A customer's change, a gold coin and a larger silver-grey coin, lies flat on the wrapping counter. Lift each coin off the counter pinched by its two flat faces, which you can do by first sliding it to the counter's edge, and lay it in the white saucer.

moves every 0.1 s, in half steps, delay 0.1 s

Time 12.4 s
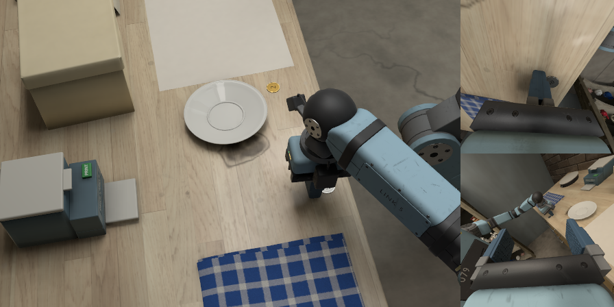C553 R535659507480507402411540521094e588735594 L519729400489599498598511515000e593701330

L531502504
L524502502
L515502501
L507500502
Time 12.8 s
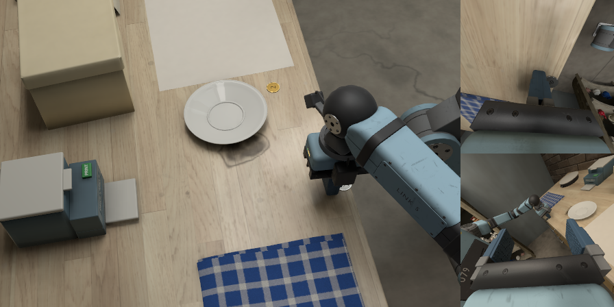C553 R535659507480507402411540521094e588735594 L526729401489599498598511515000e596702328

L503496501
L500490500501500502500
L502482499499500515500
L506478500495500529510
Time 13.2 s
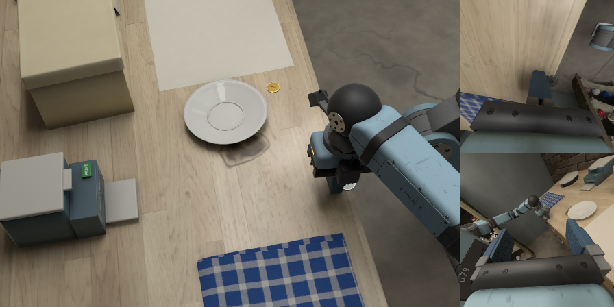C553 R535659507480507402411540521094e588735594 L527728401489599499598511515000e597702328

L511482501495500534507
L511486502495500534521
L514488504495500534500
L518490504495500535521e529496479
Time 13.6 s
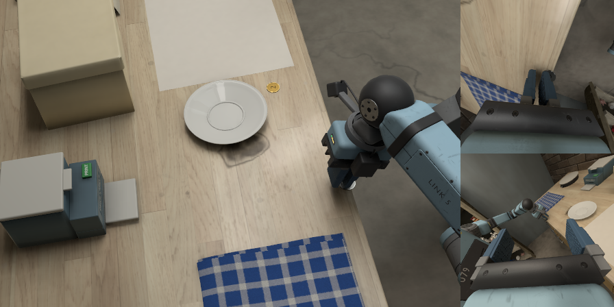C553 R535659507480507402411540521094e588735594 L529723401466594495593535514007e602701324

L520494502495500535500
L520496502495500534500
L520500504495500534500
L520502504495500535500
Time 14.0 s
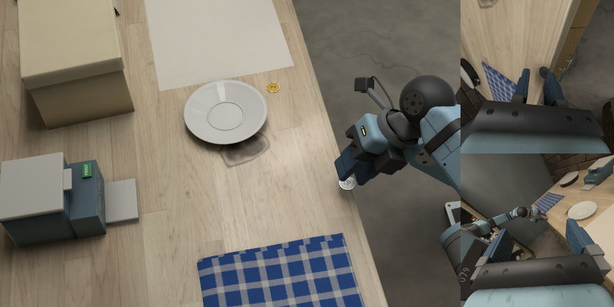C553 R535659507480507402411540521094e588735594 L533722402442581491580559512028e608701320

L518508502495500534500
L515508501495500534500
L511510502496500531500
L507510502496500525500
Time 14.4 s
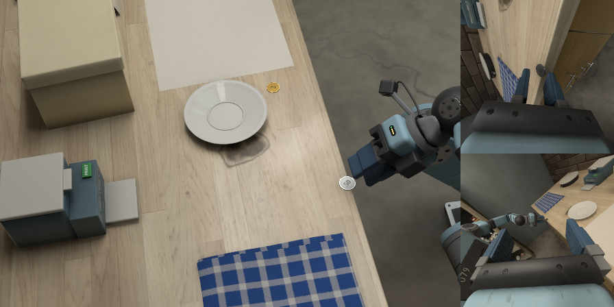C553 R535659507480507402411540521094e588735594 L537723402423562489562578509028e616705318

L504508501497500516500
L503504501497500510500
L501502502499500504500
L500500500501500502500
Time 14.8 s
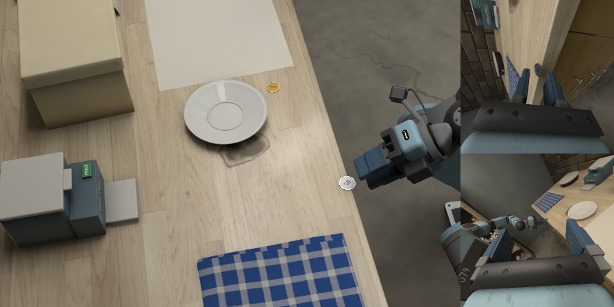C553 R535659507480507402411540521094e588735594 L538725402415551487550586507028e620707318

hold
hold
L497508499498500513500
L496514499495500529500
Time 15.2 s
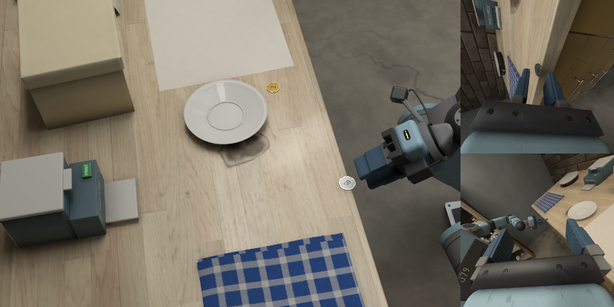C553 R535659507480507402411540521094e588735594 L538724402414550487549587507028e620707318

L496514499495500534500
L496510499493500536500e517516507
L494508500494500538500
L491508499496500537500
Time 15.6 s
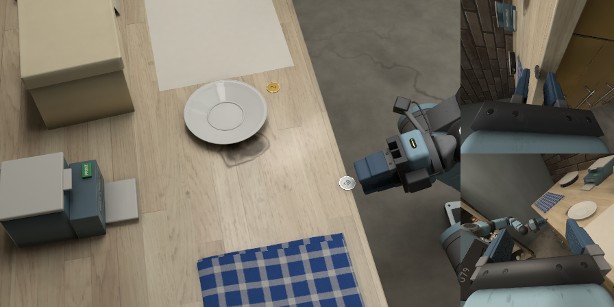C553 R535659507480507402411540521094e588735594 L537727402405527486527596504028e624711319

L490504497497500533500
L491500499494500525486
L491500499496500514500
L493500498
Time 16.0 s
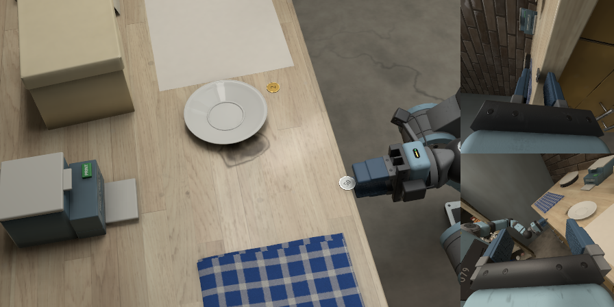C553 R535659507480507402411540521094e589735594 L535728402401502485502600500028e627715321

L496500499
hold
hold
L500500500500500500486
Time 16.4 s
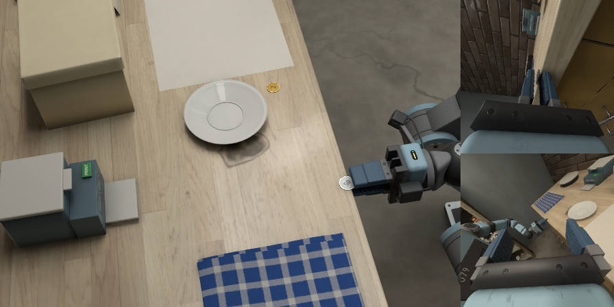C553 R535659507480507402411540521094e589735594 L534728402401500486500600500014e627716321

hold
hold
hold
L500486500
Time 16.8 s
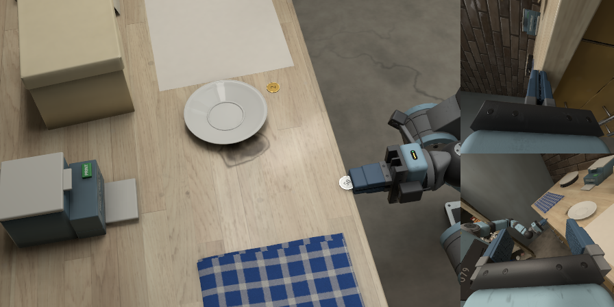C553 R535659507480507402411540521094e589735594 L534728402401500486500600500001e627716321

L500472500
L495462504502500489500e481482494
L488456508503498478500
L477452519505500471500
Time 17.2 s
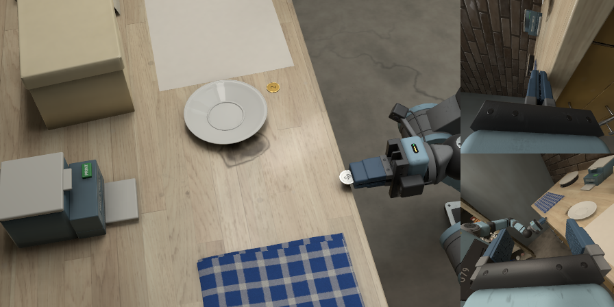C553 R535659507480507402411540521094e589735594 L534723402401504486504600501001e625714320

L464454530505500466500
L450460540505500466500
L441468550505500466500
L435476556505500466500e402492559
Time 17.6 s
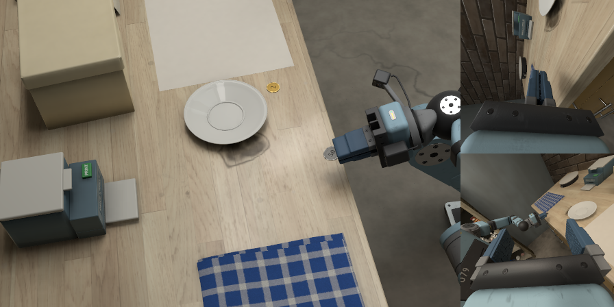C553 R535659507480507402411540521094e588735594 L526713408405528486528596504001e611711325

L430482560505500466500
L428490561505500466500
L427498563504502469500
L427504563505502471500
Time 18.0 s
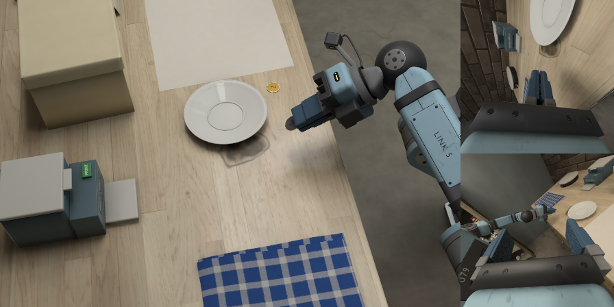C553 R535659507480507402411540521094e588735594 L510709422416552487552585508001e590710340

L428510561505500471500
L430520560505500471500
L432526560505500471500
L443528549504500475500
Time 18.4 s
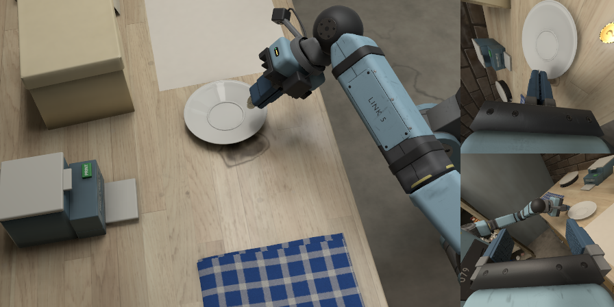C553 R535659507480507402411540521094e588735594 L494711436430571489570571510001e575708358

L456526538504500482500
L472520522504500486500
L485512512
L493506505501500497500
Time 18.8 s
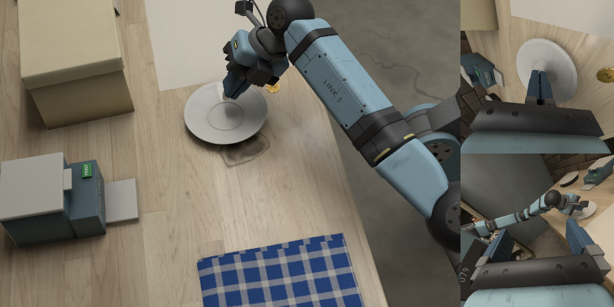C553 R535659507480507402411540521094e588735594 L484717445442581492580558512001e568706371

hold
hold
hold
hold
L500514494
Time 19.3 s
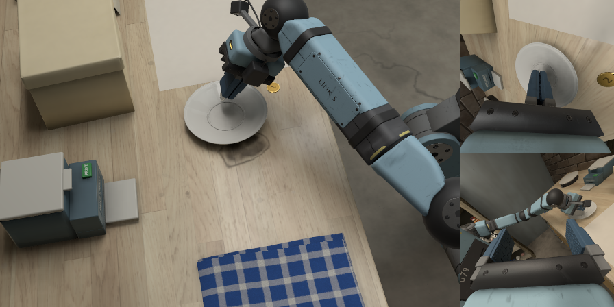C553 R535659507480507402411540521094e588735594 L483717445443582492581557512001e568706372

L500526487
L500526487
L500518494
L501510497
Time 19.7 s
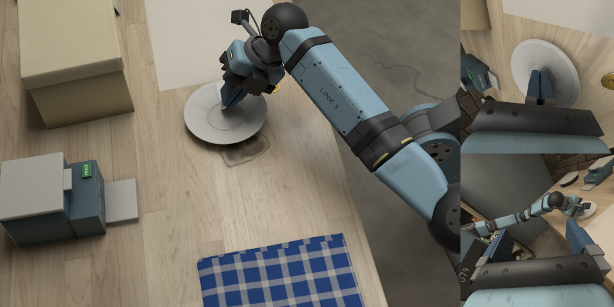C553 R535659507480507402411540521094e588735594 L483721443443582492581557512001e569708370

L500504500498500501513
hold
L500500500
hold
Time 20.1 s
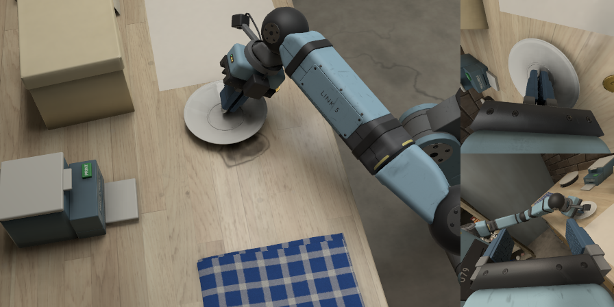C553 R535659507480507402411540521094e588735594 L483723443443582492581558512014e569708370

hold
hold
L509496501
L518490504501500497486
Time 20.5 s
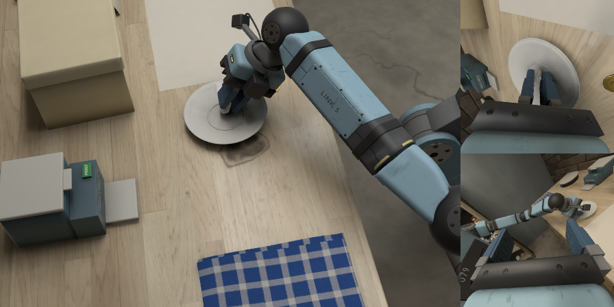C553 R535659507480507402411540521094e588735594 L483723443443582492581558512014e570708370

L518478511499508492500
L516468516497518486500
L516468522497524480500
L520474527497526478500
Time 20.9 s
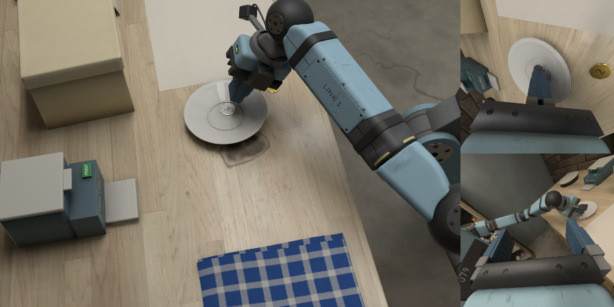C553 R535659507480507402411540521094e588735594 L487718445448585495585553506000e568706370

L521484531498526477500
L524494532498526477500
L524504532497526478500
L524514532496526476500
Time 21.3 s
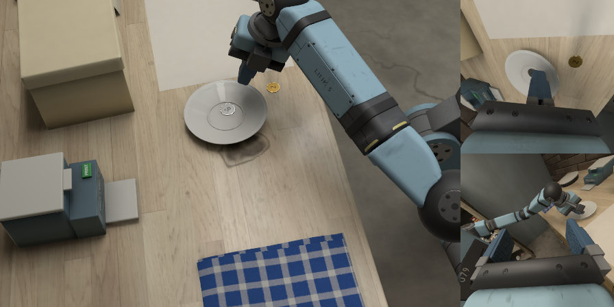C553 R535659507480507402411540521094e588735594 L492714452463593502592537487000e565702374

L522522528496526476500
L521526524498526477500
L513526514498520482500
L507524508498514488500
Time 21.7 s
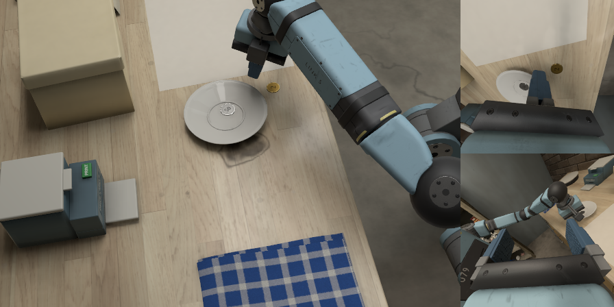C553 R535659507480507402411540521094e588735594 L497719458481598505592520467000e563702379

L504530505500508494500
L503538501
L500534500
L499526498
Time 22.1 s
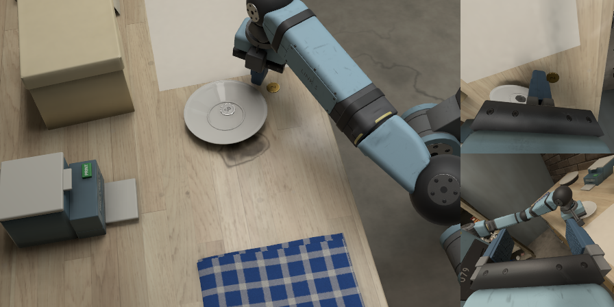C553 R535659507480507402411540521094e588735594 L498726459487599506591514460000e564704380

hold
hold
hold
hold
hold
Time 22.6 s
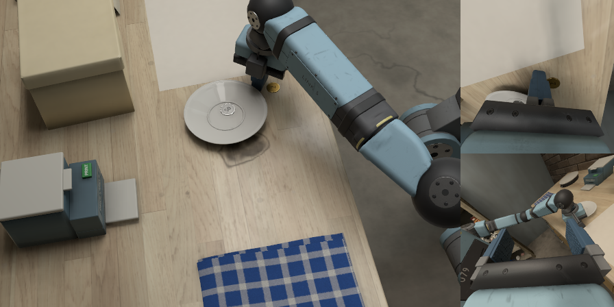C553 R535659507480507402411540521094e589735594 L498728459487599506591514461000e565705380

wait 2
L508504497
L514502493500496500500
L519502489499484498500
L521502486499474498500
L519502487500470500500e510510486
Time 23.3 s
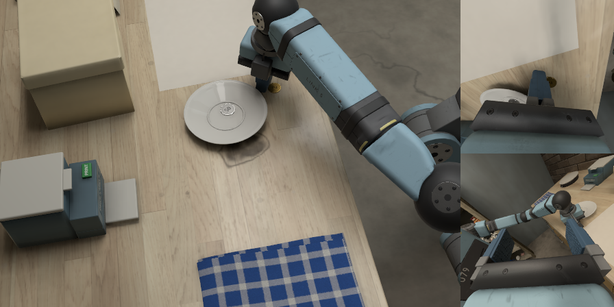C553 R535659507480507402411540521094e588735594 L501728458487599505593514466000e566706379

L519502487500468500500
L521502488500468500500
L522502490500468500500
L523502492499468498500
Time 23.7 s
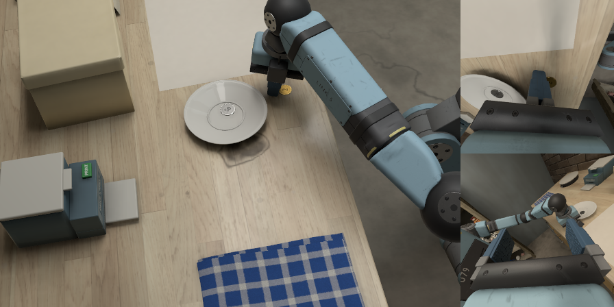C553 R535659507480507402411540521094e588735594 L505728455486599502598514488000e568709376

L523502494499470498500
L528502497500476500500e506502487
L534502501500482500500e501490478
L530502502500490500500e499488479
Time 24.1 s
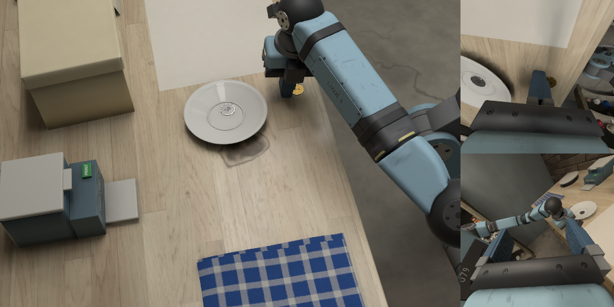C553 R535659507480507402411540521094e588735594 L511728454486599498598514510000e570711375

L522502503e499490485
L511502502e499494492
hold
hold
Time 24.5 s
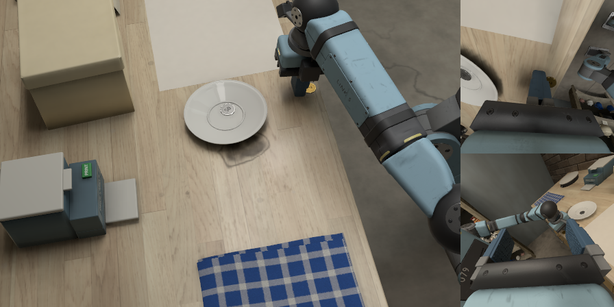C553 R535659507480507402411540521094e589735594 L516728454486599498598514515000e570709371

hold
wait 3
L502502499e498494494
L504502501e495488491
L511502502e496486489
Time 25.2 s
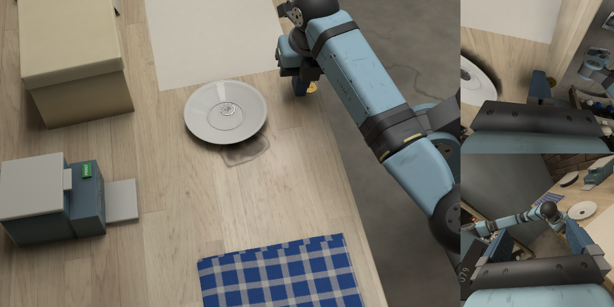C553 R535659507480507402411540521094e589735594 L516728454486599498598514515000e570709371

L516502503e497488491
L513502502e500494494
L507500502
L503496501
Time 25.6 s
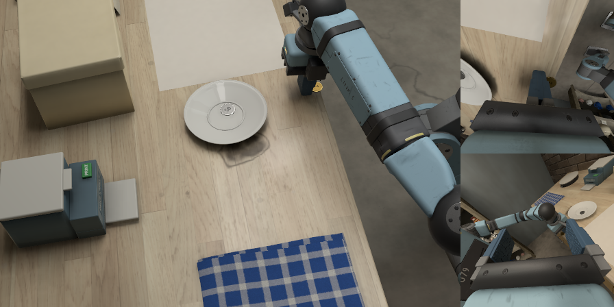C553 R535659507480507402411540521094e589735594 L519728455486599498598514515000e569706369

L500490500501500502500
L502482499498500513500
L506478500497500527510
L509480501495500534507
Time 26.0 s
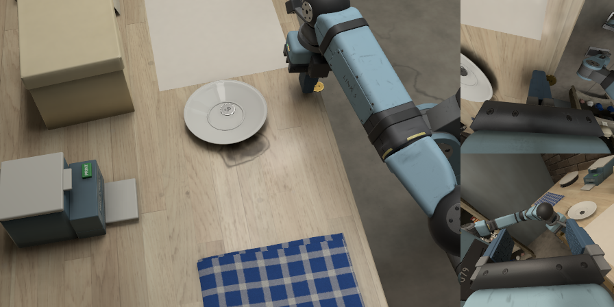C553 R535659507480507402411540521094e589735594 L519726455482598497597518515000e569705368

L513484502495500534515
L515488501495500534500
L517490500495500534524
L518494502495500534500
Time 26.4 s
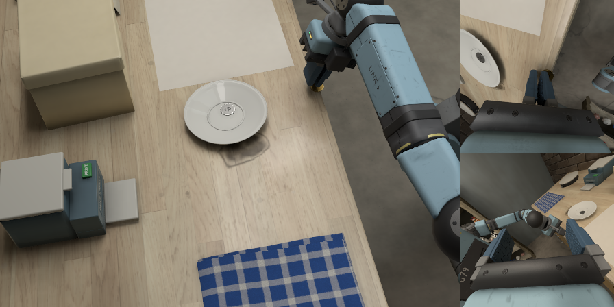C553 R535659507480507402411540521094e589735594 L522723455457590494589543514016e570704365

L520496504495500534500
L520500502494500532500
L517504500494500532500
L515508501495500534500
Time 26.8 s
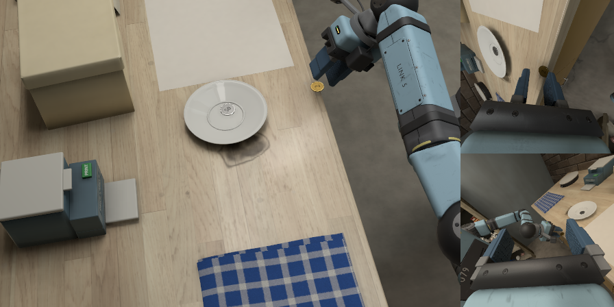C553 R535659507480507402411540521094e589735594 L526722456435576490575565511028e571704363

L515508501495500534500
L511510502495500529500
L507510502497500522500
L504508501499500515500
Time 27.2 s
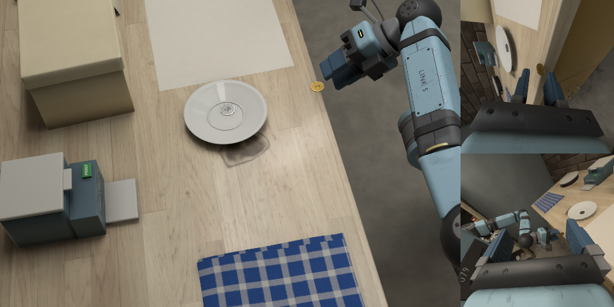C553 R535659507480507402411540521094e589735594 L530723456419557488556582508028e572705362

L502506499499500509500
hold
L500500500
hold
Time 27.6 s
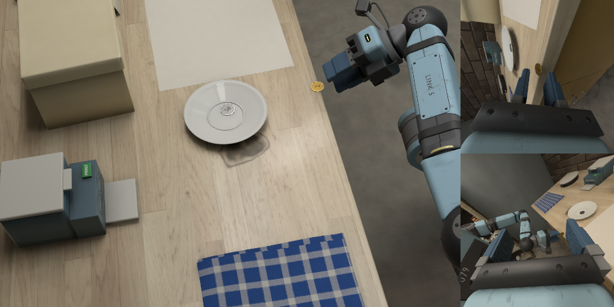C553 R535659507480507402411540521094e589735594 L530725456414550487550587508028e572706362

hold
L498506501497500516500e494494502
L498512501495500529500
L496514499495500534500
L493512498493500536500
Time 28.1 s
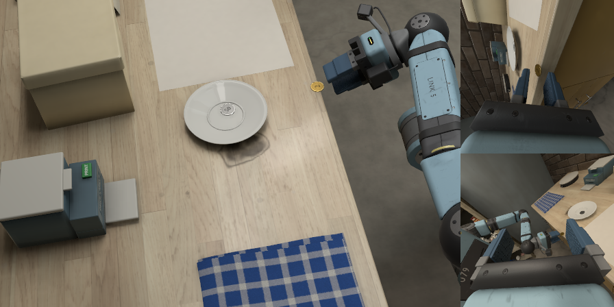C553 R535659507480507402411540521094e589735594 L530726456409540486540592506028e572706362

L491510499494500538500
L491506499495500535500
L491504499496500531500e493496509
L491502499497500527486
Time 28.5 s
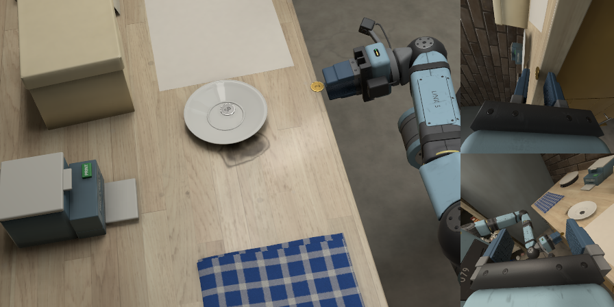C553 R535659507480507402411540521094e588735594 L528728456402513485512599502028e572707364

L491500499497500516500
L493500498
hold
hold
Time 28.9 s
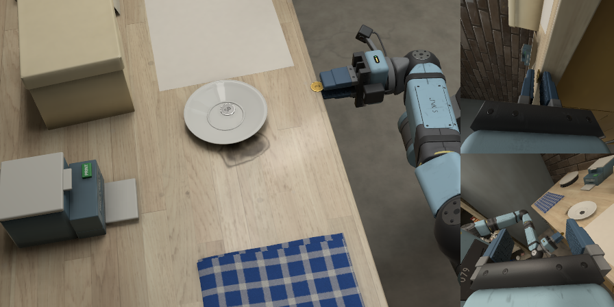C553 R535659507480507402411540521094e588735594 L526728455401499485499600500014e570706365

L500500500499500498486
hold
hold
hold
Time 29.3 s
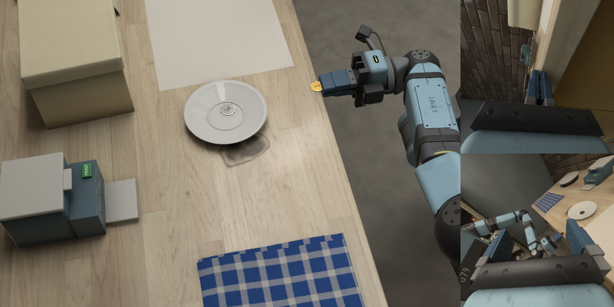C553 R535659507480507402411540521094e588735594 L526728455401500485500600500001e570706365

L500486500
L500472500502500499500
L495460498502500489500
L490454495504500475500e492474484
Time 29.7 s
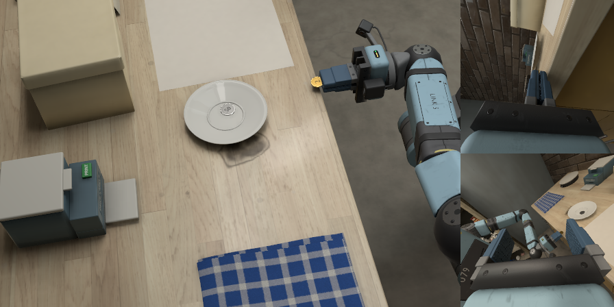C553 R535659507480507402411540521094e588735594 L526724455401502485502600500001e570705364

L480452490505500466500e493468479
L467452484505500465500e494466477
L455460480505500465500
L445468477507500464500
